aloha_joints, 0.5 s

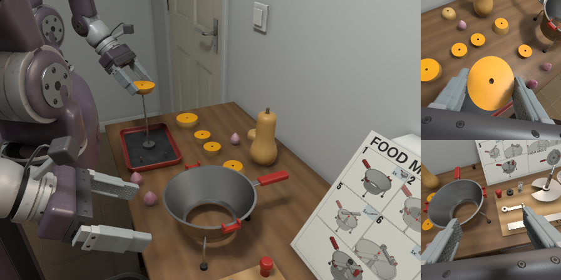R joints 124 7 50 136 66 51 -11, 166 -313 234, 84 -2 -55, -5 -100 -5, 94. L joints 48 -6 53 128 83 43 7, 292 218 222, 49 -47 -73, -69 -72 0, 66. Torso joints 769. Base. Camera 138 -673 574, 33 78 -52, 92 -39 0
[0.829, -0.105, 0.924, 2.232, 1.449, 0.752, 0.130, 0.70, 2.160, 0.123, 0.865, 2.381, 1.155, 0.883, -0.196, 1.00, 0.769, 0.000, 0.000, 0.000]

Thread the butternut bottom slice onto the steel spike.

[0.830, -0.001, 1.150, 2.042, 1.600, 0.744, -0.075, 0.69, 2.160, 0.123, 0.865, 2.381, 1.155, 0.883, -0.196, 1.00, 0.769, 0.000, 0.000, 0.000]
